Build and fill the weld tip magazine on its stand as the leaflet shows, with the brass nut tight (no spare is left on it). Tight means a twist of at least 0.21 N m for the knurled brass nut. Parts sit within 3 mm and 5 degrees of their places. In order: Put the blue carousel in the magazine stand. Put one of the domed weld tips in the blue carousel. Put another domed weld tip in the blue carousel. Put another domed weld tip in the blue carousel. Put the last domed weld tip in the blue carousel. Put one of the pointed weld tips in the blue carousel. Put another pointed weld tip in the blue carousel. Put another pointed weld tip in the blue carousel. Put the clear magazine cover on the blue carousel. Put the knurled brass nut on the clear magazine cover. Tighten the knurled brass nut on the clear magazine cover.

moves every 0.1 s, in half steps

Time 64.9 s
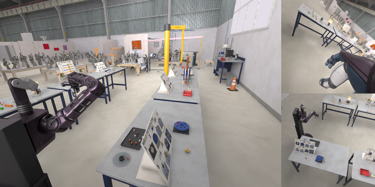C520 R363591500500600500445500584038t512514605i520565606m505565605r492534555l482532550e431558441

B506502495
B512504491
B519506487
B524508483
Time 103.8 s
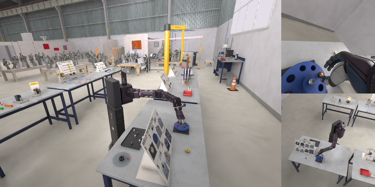C520 R582661496501600500515500401023t512521605i520557605m505556605r491535549l482534545e546622579

R461442545500512500500r500499504l500499504e513464555
R429478557500514500500i500499500l500500503e518476581
R405502554499516502500r500500502e516486582
R393506543499518502500l501500501
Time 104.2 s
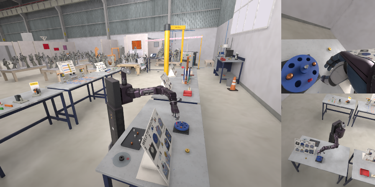C520 R571653506502600500505500400021t512522605i520556606m505556606r491534554l482533549e549616593

R387510533501520503500
R387510530501520503500r500500501
R386510532501522503500l500500501
R386508532502522501500
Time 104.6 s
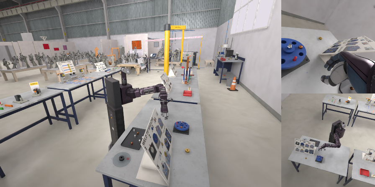C520 R551655511501600500494500400021t512522605i520556606m505556606r492534555l482533549e549614602

R386508532501524503500
R387508530501524503500e498488508
R386508532501524503500e497488501
R387508530502522501500
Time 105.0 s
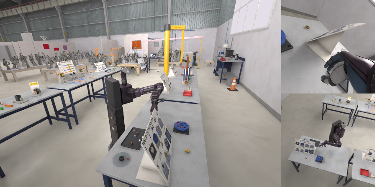C520 R526657518501600500476500403021t512522605i520556606m505556606r492534555l482533550e549611605

R385510525501522503500
R387510512501522503500
R393512486499522502500
R403516457500520500500
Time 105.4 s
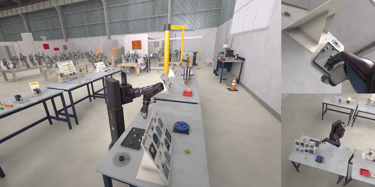C520 R504659520501600500461500408021t512522605i520556606m505556606r492534555l482533550e548610597

R424518427502518501500
R441518409502518501500
R457522405499516502500
R465530411497512501500
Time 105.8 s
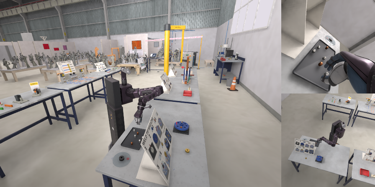C520 R491663503500600501450501413021t512522605i520556606m505556606r492534555l482533550e543612575

R476540436497508501500
R488544464
R498530487
R501510498
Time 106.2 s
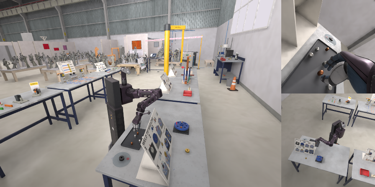C520 R488671493500600500447501415021t512522605i520556606m505556606r492534555l482533550e539616566

hold
hold
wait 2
R502500501
hold
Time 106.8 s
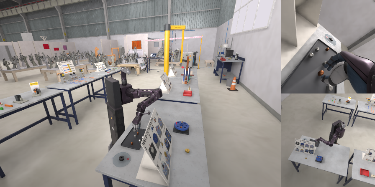C520 R488671493500600500447500415021t512522605i520556606m505556606r492534555l482533550e539616566

hold
hold
R496516500t500498500i500502500m500502500
R491532495
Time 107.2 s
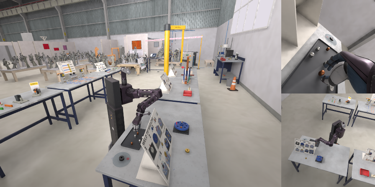C520 R488673493500600500447500415023t512522605i520557606m505557606r492534555l482533550e539616565

R491536495
R494530499
R499516502
hold
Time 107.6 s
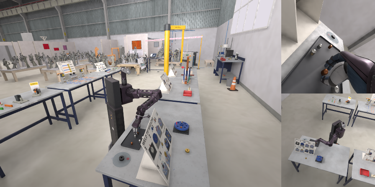C520 R487678492500600500447500415025t512520605i520558606m505558606r492534555l482533550e538617563

hold
R499500502
hold
Rt500506500i500494500m500494500
hold
Rt500506500i500493500m500494500
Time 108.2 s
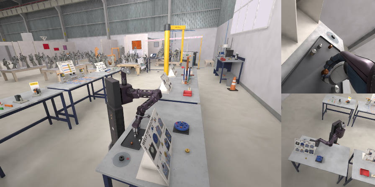C520 R487678492500600500447500415015t512525605i520553606m505553606r492534555l482533550e538618563

Rt500505500i500493500m500493500
Rt500505500i500493500m500494500
Rt500502499i500497499m500498499
Rt501508497i499497498m500497497r500500499l500500499
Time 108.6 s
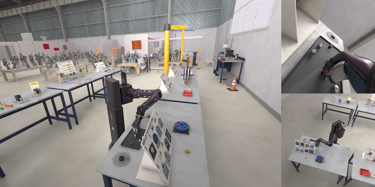C520 R487678492500600500447500415010t512526605i521549606m506549607r492534555l482533550e538618563

Rt502513496i499495498m499496497r500500497l500500498
Rt502514495i498494497m499495497l501500498
Rt502513496r500500498l501500498
R500484504i498492497m500494498r500500498l501500498
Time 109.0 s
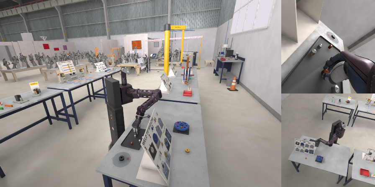C520 R487678492500600500447500415008t513528604i520550605m505549605r492534552l482533548e538618563

R500458504r500500498
R505436519500498500500
R516424546500492500500t501512496r500500498l500500498
R525432574500486500500
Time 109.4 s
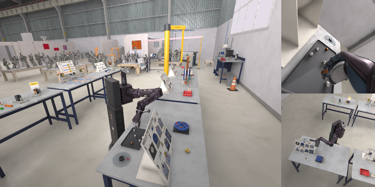C520 R489666497500600500450500413008t513528604i520550606m505549606r492534550l482533546e540615568

R536452596500482500500
R547470604500478500500r500501498l500501498
R560480601502476501500
R577484583502474501500
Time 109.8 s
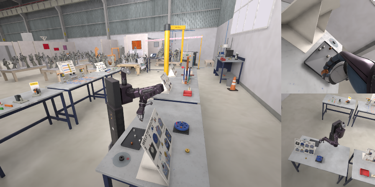C520 R499660517500600499464499407008t512528604i520550606m505549606r492534548l482534543e547610588

R596486558502472501500
R610488530501472498500r500501499l500501499
R615490503501472498500
R617492488501470498500
